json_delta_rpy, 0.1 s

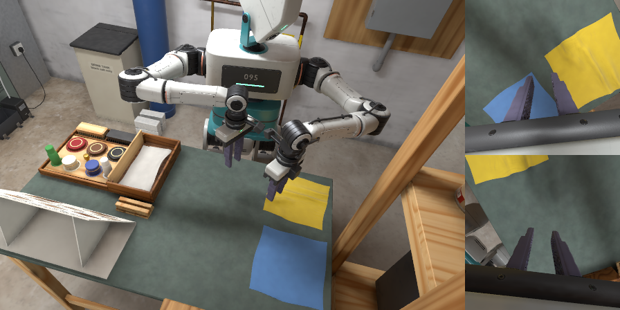R 362 -34 141, 1 2 -100, 76 -65 -1, 33. L 485 108 142, -2 -3 -100, -76 65 0, 33. Base. Camera 1052 -39 898, -69 0 -73, -7 100 7

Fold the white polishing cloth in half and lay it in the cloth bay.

{"base": {"forward": 0.0, "left": 0.0, "turn_left": -0.2}}
